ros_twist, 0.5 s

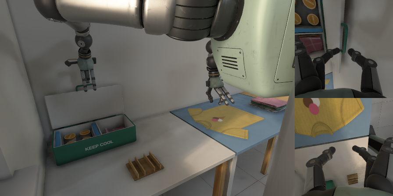R 515 -140 213, -11 -10 -99, -96 -24 13, 44, tips 0 -32 145, 23 101 131, 0 30 147, -23 103 129. L 647 585 374, 46 16 -87, 83 26 49, 21, tips 0 20 145, 23 -101 131, 0 -18 147, -23 -102 130. Base. Camera -312 401 573, 93 -15 -34, -17 -98 -3

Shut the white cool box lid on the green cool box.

right_twist: {linear: {x: 0.000, y: 0.000, z: 0.000}, angular: {x: 0.00, y: 0.00, z: 0.00}}
right_gripper: {position: 0.045}
right_thumb: {thumb_x: 0.000, thumb_y: 0.000, thumb_z: 0.000}
right_index: {index_x: 0.000, index_y: 0.000, index_z: 0.000}
right_middle: {middle_x: 0.000, middle_y: 0.000, middle_z: 0.000}
right_ring: {ring_x: 0.000, ring_y: 0.000, ring_z: 0.000}
left_twist: {linear: {x: 0.051, y: 0.016, z: -0.069}, angular: {x: 0.00, y: 0.00, z: 0.00}}
left_gripper: {position: 0.020}
left_thumb: {thumb_x: 0.000, thumb_y: 0.000, thumb_z: 0.000}
left_index: {index_x: 0.000, index_y: 0.000, index_z: 0.000}
left_middle: {middle_x: 0.000, middle_y: 0.000, middle_z: 0.000}
left_ring: {ring_x: 0.000, ring_y: 0.000, ring_z: 0.000}
cmd_vel: {linear: {x: 0.000, y: 0.000}, angular: {z: 0.000}}
